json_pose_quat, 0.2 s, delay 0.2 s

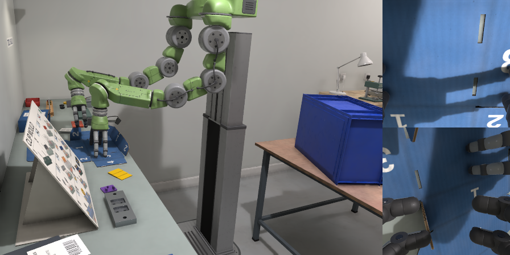R 590 -87 66, -4 50 -87, 9 86 50, 48, tips 18 -32 131, 18 32 131, -18 32 131, -18 -24 128. L 540 76 16, 9 0 -100, -2 100 0, 126, tips 18 75 147, 18 -73 147, -18 -74 147, -18 74 147. Base. Camera 683 1349 505, -40 -87 -29, -92 40 5
{"right": {"position": [0.590, -0.087, 0.066], "rotation": [0.029, -0.036, -0.965, -0.258], "gripper": 0.048, "thumb": [0.018, -0.032, 0.131], "index": [0.018, 0.032, 0.131], "middle": [-0.018, 0.032, 0.131], "ring": [-0.018, -0.024, 0.128]}, "left": {"position": [0.540, 0.076, 0.016], "rotation": [0.043, -0.010, 0.999, -0.001], "gripper": 0.126, "thumb": [0.018, 0.075, 0.147], "index": [0.018, -0.073, 0.147], "middle": [-0.018, -0.074, 0.147], "ring": [-0.018, 0.074, 0.147]}, "base": [0.000, 0.000, 0.000]}

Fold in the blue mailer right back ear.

{"right": {"position": [0.594, -0.126, 0.045], "rotation": [0.065, -0.047, -0.977, -0.199], "middle": [-0.018, 0.031, 0.131], "ring": [-0.018, -0.031, 0.131]}, "left": {"position": [0.537, 0.077, 0.003], "rotation": [0.043, -0.013, 0.999, 0.002], "gripper": 0.117, "thumb": [0.020, 0.066, 0.149], "index": [0.018, -0.067, 0.149]}}
